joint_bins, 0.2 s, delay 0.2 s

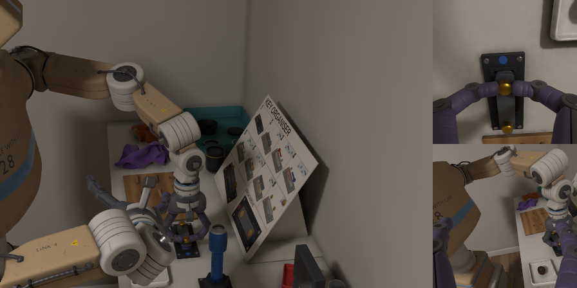R joints 78 51 -65 83 -58 70 153, 384 -162 1132, -29 95 -7, 91 26 -33, 126, tips 0 -74 146, 0 74 147. L joints 93 -9 -114 47 -74 17 161, 468 82 845, 0 1 -100, -97 -23 0, 12, tips 0 15 129, 0 -13 130. Torso joints 485. Base. Camera 587 -1134 1716, -4 90 -44, 100 6 3

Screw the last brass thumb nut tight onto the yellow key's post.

128 128 128 128 128 128 128 255 128 128 128 128 128 128 130 127 122 130 132 133 106 0 128 127 129 128 129 128 128 128 128 128
